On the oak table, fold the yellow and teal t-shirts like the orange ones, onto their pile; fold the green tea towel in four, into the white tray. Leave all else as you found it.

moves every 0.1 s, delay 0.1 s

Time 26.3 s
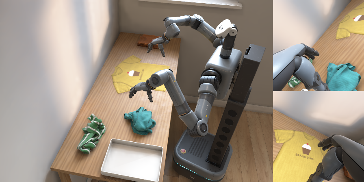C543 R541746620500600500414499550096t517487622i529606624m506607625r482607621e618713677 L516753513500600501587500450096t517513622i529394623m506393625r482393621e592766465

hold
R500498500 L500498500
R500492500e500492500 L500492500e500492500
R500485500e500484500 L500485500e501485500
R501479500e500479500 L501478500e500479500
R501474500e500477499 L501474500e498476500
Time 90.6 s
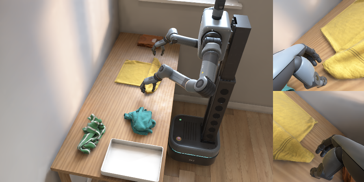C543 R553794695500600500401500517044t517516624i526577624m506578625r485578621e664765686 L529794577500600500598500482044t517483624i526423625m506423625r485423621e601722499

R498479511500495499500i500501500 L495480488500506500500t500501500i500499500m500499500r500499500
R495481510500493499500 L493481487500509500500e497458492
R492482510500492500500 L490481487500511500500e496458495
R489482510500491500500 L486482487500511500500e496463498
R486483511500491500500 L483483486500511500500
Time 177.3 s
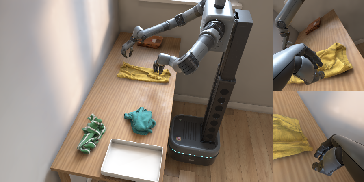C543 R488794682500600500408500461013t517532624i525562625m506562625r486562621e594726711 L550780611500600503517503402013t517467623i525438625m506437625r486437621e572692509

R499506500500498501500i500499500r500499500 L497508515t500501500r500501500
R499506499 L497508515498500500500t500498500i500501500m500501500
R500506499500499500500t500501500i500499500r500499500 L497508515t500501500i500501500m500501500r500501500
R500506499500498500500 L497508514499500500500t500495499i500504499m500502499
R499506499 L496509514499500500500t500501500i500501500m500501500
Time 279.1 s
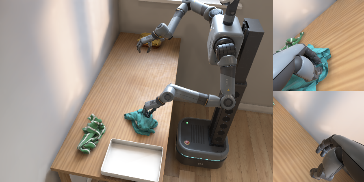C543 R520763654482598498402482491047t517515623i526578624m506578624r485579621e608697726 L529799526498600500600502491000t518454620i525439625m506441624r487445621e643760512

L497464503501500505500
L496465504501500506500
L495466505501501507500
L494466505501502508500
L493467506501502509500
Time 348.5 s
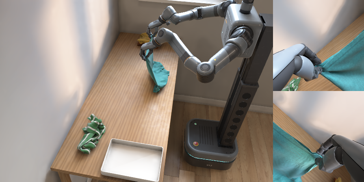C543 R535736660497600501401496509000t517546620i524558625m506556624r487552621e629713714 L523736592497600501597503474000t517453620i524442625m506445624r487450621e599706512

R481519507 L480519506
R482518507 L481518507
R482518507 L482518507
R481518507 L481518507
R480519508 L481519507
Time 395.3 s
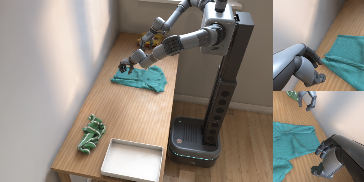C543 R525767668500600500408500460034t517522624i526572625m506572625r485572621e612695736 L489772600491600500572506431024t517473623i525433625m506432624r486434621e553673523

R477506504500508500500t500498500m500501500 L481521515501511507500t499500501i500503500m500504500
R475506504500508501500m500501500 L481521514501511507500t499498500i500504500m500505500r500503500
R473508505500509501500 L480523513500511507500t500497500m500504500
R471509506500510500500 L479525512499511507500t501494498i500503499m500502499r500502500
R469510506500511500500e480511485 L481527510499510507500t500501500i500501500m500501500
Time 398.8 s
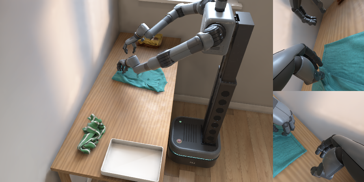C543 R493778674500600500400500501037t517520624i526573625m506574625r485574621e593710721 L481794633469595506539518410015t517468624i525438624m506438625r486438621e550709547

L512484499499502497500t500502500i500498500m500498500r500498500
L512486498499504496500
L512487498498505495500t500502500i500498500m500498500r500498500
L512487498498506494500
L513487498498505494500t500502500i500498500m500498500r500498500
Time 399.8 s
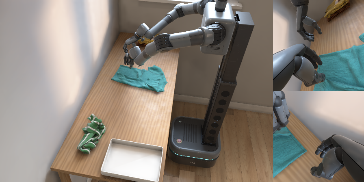C543 R493778674500600500400500501037t517520624i526573625m506574625r485574621e593710721 L496779630486599504526507404025t517474624i525433624m506433625r486433621e544681544

L517490497498505495500t500502500i500498500m500498500r500498500
L518491497498506494500
L518491497498506494500t500502500i500498500m500498500r500498500e501483502
L519492497498505495500t500502500
L518494497498504495500
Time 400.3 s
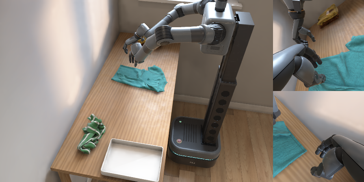C543 R493778674500600500400500501037t517520624i526573625m506574625r485574621e593710721 L505774629496600501517502401030t517476624i526430624m506430625r485430621e544670546

L512496499499503496500
hold
hold
hold
hold
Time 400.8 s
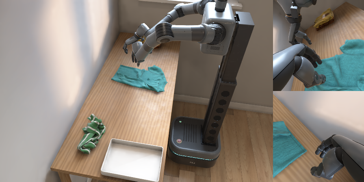C543 R493778674500600500400500501037t517520624i526573625m506574625r485574621e593710721 L510773628500600500514500401031t517477624i526429624m506429625r485429621e544667546

L500499500
Re500501501 Le501500499
R500499500e500503502 Le501501499
Re500505503 Le502501499
Re500506504 L500499500e503500499
Re500508504 Le503501499
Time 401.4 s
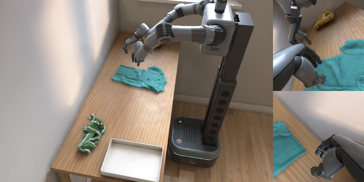C543 R493778674500600500400500501037t517520624i526573625m506574625r485574621e593711721 L510773628500600500514500401031t516477624i526429624m506429625r485429621e544667546

Re500509504 Le504501499
Re500509504 Le504502500
Re500510504 L500499500e505502500
Re500510504 Le505502500
Re500510504 L500499500e505503500
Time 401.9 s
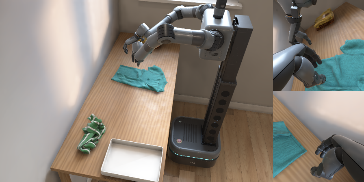C543 R493778674500600500400500501037t517520624i526573625m506574625r485574621e593717724 L510773628500600500514500401031t517477624i526429624m506429625r485429621e547669546

Re499510503 Le506503500
Re500511503 Le506504500
Re500511503 Le506504500
Re499510503 Le506504501
Re499510503 Le507505501
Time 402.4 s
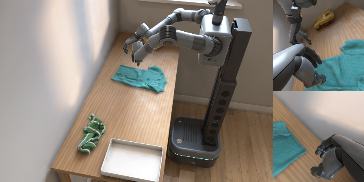C543 R493778674500600500400500501037t517520624i526573625m506574625r485574621e593722725 L510773628500600500514500401031t517477624i526429624m506429625r485429621e549671546

Re499510502 Le507505501
R500500500e500508501 L500500500e505504500
Re500506501 Le503503500
hold
Re500502500 L501501500e501502500
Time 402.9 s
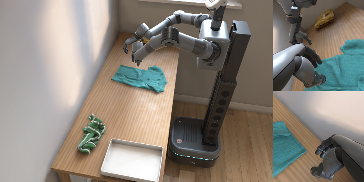C543 R493778674500600500400500501037t517520624i526573625m506574625r485574621e592727726 L510773628500600500514500401031t517477624i526429624m506429625r485429621e552673546

Le501501500
hold
hold
hold
R519499504500494500500t500501500 L500501500501500501500
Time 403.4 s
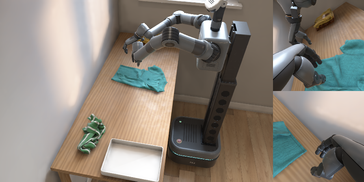C543 R493778674500600500400500501037t517520624i526573625m506574625r485574621e592727726 L510773628500600500514500401031t517477624i526429624m506429625r485429621e553673546

R537497508500488500500r500499500 L499501501501500502500t500499500r500501500
R544496509500485500500i500499500m500499500 L500500502500500503500i500501500m500501500
R542495507500485500500i500499500 L499501503500500503500
R539497505500485499500t500505500i500498500m500498500r500499500 L497502502501500503500t501496500m500502500
R535499502499486499500t500502500r500499500 L495504502t500499500i500501500r500501500
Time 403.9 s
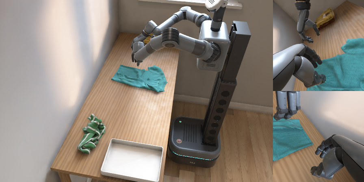C543 R511776678499600500402499478035t517521624i526572625m506573625r485573621e607722735 L509773629496600500514501401030t517476624i526430624m506430625r485430621e552674545

R533500500499485499500t500504500i500498500r500499500 L494504503501500502500t500497500
R531500499500485500500t501500500i500499500r500499500e524478507 L495503504500500503500t500501500i500502500m500501500r500501500
R529499499500485500500t500499500m500499500r500499500 L495503505500500503500t500497500i500501500
R526500497500485499500t500499500r500499500 L493504506501500504500t500501500i500501500m500501500r500501500
R523505493500485499500i500499500m500499500r500499500 L489506510501500506500t500501500
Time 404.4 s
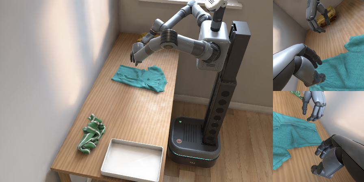C543 R528775678499600500412500452031t517523624i526571625m506571625r485571621e621711740 L506775631491600501513503401025t517473624i525432624m506432625r485431621e551677546

R520509490500485500500i500499500r500499500 L485509514502500507500t500501500i500501500m500501500
R518513489499485500500t500505499i500498499m500499499r500499500 L482511519502500507500
R518516487499485499500t500501500i500500501m500499500r500499500 L479513523501500508500t500499500i500501500r500501500
R516519486500485499500t500504499i500498500m500499500r500499500 L477514527501500509500t500496500i500501500m500501500
R514520486500485500500t500499500i500499500m500499500r500499500 L477515528502500508500t500499500
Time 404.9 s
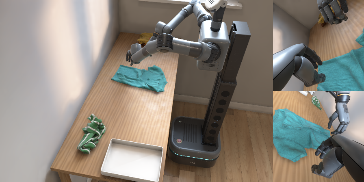C543 R539782672500600500429500429028t517525623i526570625m506570624r485570621e625709741 L496781641478598504513506401025t517474624i525433624m506433625r486433621e547685551

R512519486500486500500m500499500 L479516526502500507500t500497500i500501500m500502500
R510517486500488500500t500499500m500499500r500499500 L482516524501500505500t500501500i500499500m500501500r500501500
R509516486500491499500t500502500i500498500 L484518524501500503500i500501500
R508516487500493500500t500501500i500499500m500499500r500499500 L485519525t500501500i500499500
R507516487500493500500t500503500i500498500 L486521525i500501500
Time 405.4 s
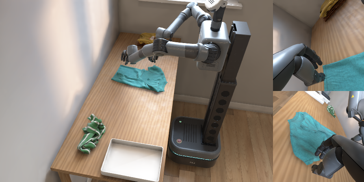C543 R545792665500600500447500416025t517526623i525567624m506569624r485568621e621715740 L485790655470595506512509401022t517472624i525434624m506435625r486434621e542699563

R506515488500494500500t500500501i500501500 L488521523t500499500
R503509493500496500500 L494514514
R501503497t500499500
hold
hold
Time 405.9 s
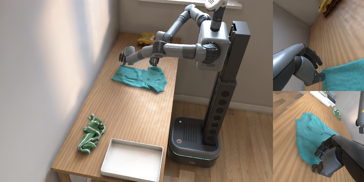C543 R547797661500600500453500412025t517527624i525568624m506568624r486568621e619720739 L481797663470595506512510401021t517472624i525434624m506435625r486434621e543710574

hold
hold
R501506500 L501506501
R502511500500501500500 L502511501499499500500
R501508500 L502509501
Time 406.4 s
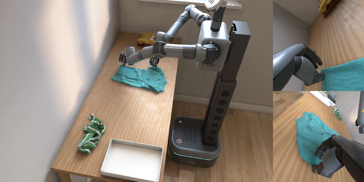C543 R547799661500600500453500412025t517526623i525568624m506568624r486568621e619720739 L481799663469595506512510401021t517472624i525434624m506435625r486434621e543711574

L500503501500500500500
R500500500
hold
hold
hold
R500503500 L499502500
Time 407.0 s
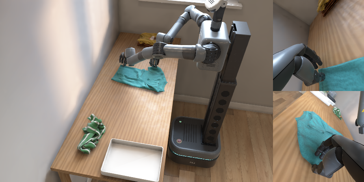C543 R547800661500600500452500412025t517526623i525568624m506568624r486568621e619721739 L481800663469595505512509401021t517472624i525434624m506435625r486434621e543713575

R500507500 L498506500
R500510500 L498510500
R500510500 L497511500
R500508500 L497509500
R501505500 L498505500
